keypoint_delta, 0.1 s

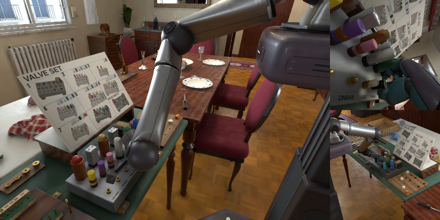R -90 460 527, 21 81 54, -65 -30 70, 12, tips 15 28 124, 16 65 126, 6 45 64, -10 42 57, -22 42 52. Base. Camera 558, 1 49 87, 100 -2 0

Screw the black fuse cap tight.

R516501496472498515471501500t500499500i499501500m500500499r500499500l501499499
